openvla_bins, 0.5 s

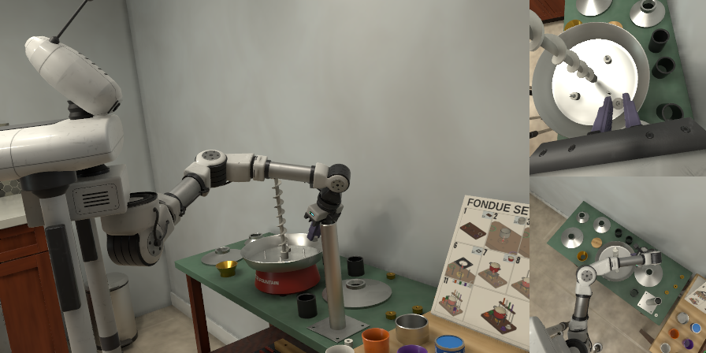R 151 178 1621, -25 78 58, 76 -21 62, 19. Base. Camera 652, -11 -98 -19

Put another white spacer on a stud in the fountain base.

115 141 124 125 128 125 0 128 128 128
